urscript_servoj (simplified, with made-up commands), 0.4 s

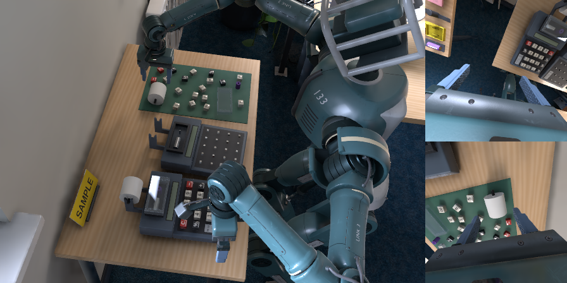R joints 103 25 -123 63 -66 72 -60, 591 -214 894, 0 -1 -100, 100 1 0, 72. L joints 117 86 -89 116 -75 113 -138, 328 402 1066, 0 0 -100, 15 -99 0, 110. Torso joints 355. Base. Camera 353 848 1963, 2 -61 -79, -99 -11 7
right: servoj([1.8041, 0.4293, -2.1533, 1.0967, -1.1555, 1.2625, -1.0422])
right: rq_move(88)
left: servoj([2.0344, 1.4936, -1.5578, 2.0226, -1.3117, 1.9780, -2.4075])
left: rq_move(0)
set_torso([0.355])
set_base([0.000, 0.000, 0.0000])

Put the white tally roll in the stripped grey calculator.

right: servoj([1.7062, 0.4057, -2.1616, 1.0579, -1.1870, 1.1848, -1.0332])
left: servoj([2.0342, 1.4928, -1.5578, 2.0228, -1.3114, 1.9783, -2.4065])
